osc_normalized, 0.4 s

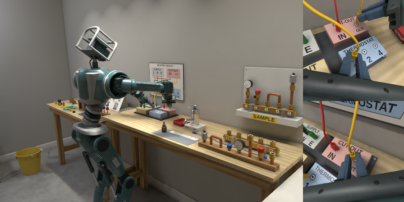R 636 -101 94, 58 46 -67, 63 -77 1, 12. L 535 -4 93, 57 -49 -66, -65 -76 0, 12. Base. Camera -826 -1535 594, 64 73 -22, 74 -67 -4

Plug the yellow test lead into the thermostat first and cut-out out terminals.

[0.004, 0.008, -0.058, -0.003, 0.001, 0.000, 1.00, 0.005, -0.009, -0.060, 0.000, 0.000, 0.000, 1.00, 0.000, 0.000, 0.000]
